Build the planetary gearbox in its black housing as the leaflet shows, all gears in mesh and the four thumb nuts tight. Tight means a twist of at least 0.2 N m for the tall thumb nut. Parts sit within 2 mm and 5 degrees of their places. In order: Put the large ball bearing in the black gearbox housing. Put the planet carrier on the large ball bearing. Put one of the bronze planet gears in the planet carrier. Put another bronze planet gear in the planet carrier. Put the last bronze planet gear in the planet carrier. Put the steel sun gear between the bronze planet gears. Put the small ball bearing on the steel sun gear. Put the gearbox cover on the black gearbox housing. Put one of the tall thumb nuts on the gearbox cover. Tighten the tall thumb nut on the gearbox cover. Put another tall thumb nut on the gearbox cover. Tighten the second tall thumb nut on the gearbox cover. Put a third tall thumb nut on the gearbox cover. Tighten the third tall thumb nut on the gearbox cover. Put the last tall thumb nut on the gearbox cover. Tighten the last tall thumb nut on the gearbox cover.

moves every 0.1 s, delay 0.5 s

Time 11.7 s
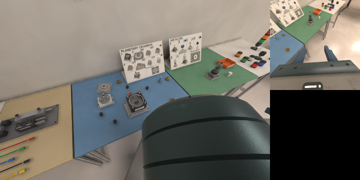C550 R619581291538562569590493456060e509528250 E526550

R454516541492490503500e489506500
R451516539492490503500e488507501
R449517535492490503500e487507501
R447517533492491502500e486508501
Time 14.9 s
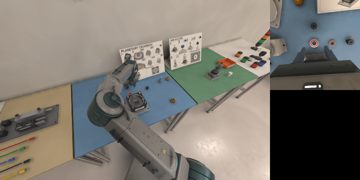C550 R488654380495599512592500540060e475573289 E526550

hold
R499504501500500500494
R498509501
R496518502
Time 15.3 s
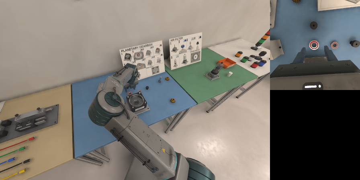C550 R488659380494599513592500540060e475575291 E526550

R495523503
R496524503
R499520502
R500512500
hold
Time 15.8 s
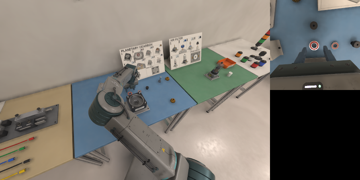C550 R488661381495599513592500540054e474576291 E526550

R500500500
hold
R500500500500500500460
R500500500500500500460
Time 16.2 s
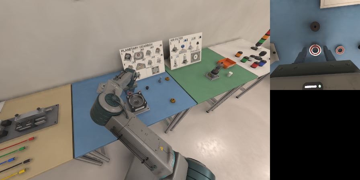C550 R486671382495599513592500539054e473582294 E526550

R500500500500500500460
R500500500500500500490
R501496500500500500490
R501490500500500500490
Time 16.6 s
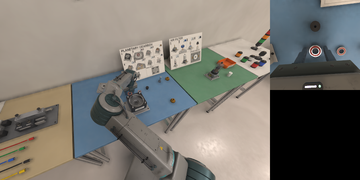C550 R486671382494599513592500540045e473582294 E526550

R500478500
R500465500
R500454500
R500450499
R502451494
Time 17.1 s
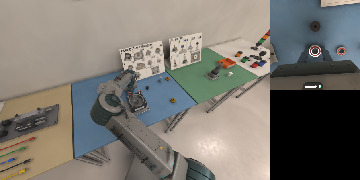C550 R486671382494599513592500540041e473582293 E526550

R506454486
R513461473e506468473
R518470460
R522486452
